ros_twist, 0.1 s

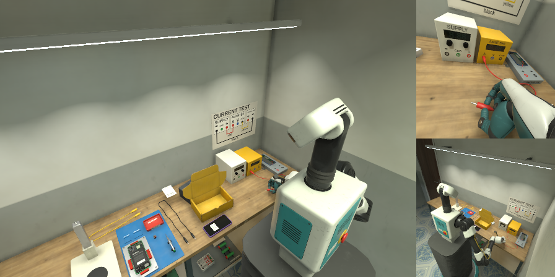R 385 -401 32, 20 32 -93, 84 -55 0, 0, tips 18 35 106, 19 55 107, 6 45 62, -10 42 56, -22 42 51. Base. Camera -181 488 999, 70 -52 -50, -61 -79 -4

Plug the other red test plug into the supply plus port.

twist: {linear: {x: 0.099, y: 0.014, z: 0.029}, angular: {x: -0.07, y: 0.02, z: -0.68}}
gripper: {position: 0.000}
thumb: {thumb_x: 0.001, thumb_y: 0.009, thumb_z: -0.009}
index: {index_x: -0.002, index_y: -0.010, index_z: -0.005}
middle: {middle_x: 0.000, middle_y: 0.000, middle_z: 0.000}
ring: {ring_x: -0.009, ring_y: 0.025, ring_z: -0.014}
little: {little_x: 0.000, little_y: 0.000, little_z: 0.000}
cmd_vel: {linear: {x: 0.000, y: 0.000}, angular: {z: 0.00}}
